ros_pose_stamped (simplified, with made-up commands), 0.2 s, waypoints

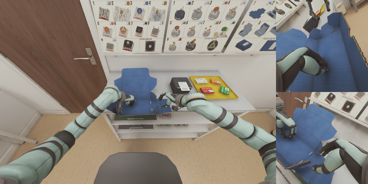R 430 -147 77, 3 39 -92, 97 21 12, 39, tips 13 14 104, 18 65 105, 3 65 105. L 454 50 15, 0 0 -100, -57 82 0, 2, tips 13 -32 105, 18 -46 105, 3 -47 105. Base. Head 0 45. Camera 114 0 549, 65 0 -76, 0 -100 0
right_pose: {position: {x: 0.4304, y: -0.1466, z: 0.0766}, orientation: {x: -0.607, y: -0.768, z: -0.168, w: 0.112}}
right_gripper: {position: 0.0389}
right_thumb: {thumb_x: 0.0125, thumb_y: 0.0138, thumb_z: 0.1044}
right_index: {index_x: 0.0182, index_y: 0.0652, index_z: 0.1054}
right_middle: {middle_x: 0.0034, middle_y: 0.0654, middle_z: 0.1055}
left_pose: {position: {x: 0.4542, y: 0.0498, z: 0.0152}, orientation: {x: -0.300, y: 0.954, z: -0.001, w: 0.002}}
left_gripper: {position: 0.0016}
left_thumb: {thumb_x: 0.0130, thumb_y: -0.0323, thumb_z: 0.1046}
left_index: {index_x: 0.0175, index_y: -0.0463, index_z: 0.1048}
left_middle: {middle_x: 0.0033, middle_y: -0.0468, middle_z: 0.1052}
base: {forward: 0.0000, left: 0.0000, turn_left: 0.000}
head: {pan: 0.001, tilt: 0.780}

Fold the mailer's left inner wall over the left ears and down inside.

right_pose: {position: {x: 0.4376, y: -0.1495, z: 0.0834}, orientation: {x: -0.582, y: -0.800, z: -0.109, w: 0.098}}
right_gripper: {position: 0.0398}
right_thumb: {thumb_x: 0.0127, thumb_y: 0.0132, thumb_z: 0.1044}
right_index: {index_x: 0.0182, index_y: 0.0654, index_z: 0.1053}
right_middle: {middle_x: 0.0034, middle_y: 0.0659, middle_z: 0.1054}
left_pose: {position: {x: 0.4537, y: 0.0497, z: 0.0055}, orientation: {x: -0.300, y: 0.954, z: -0.001, w: 0.001}}
left_gripper: {position: 0.0040}
left_thumb: {thumb_x: 0.0162, thumb_y: -0.0298, thumb_z: 0.1056}
left_index: {index_x: 0.0173, index_y: -0.0466, index_z: 0.1046}
left_middle: {middle_x: 0.0032, middle_y: -0.0470, middle_z: 0.1052}
base: {forward: 0.0001, left: 0.0000, turn_left: 0.000}
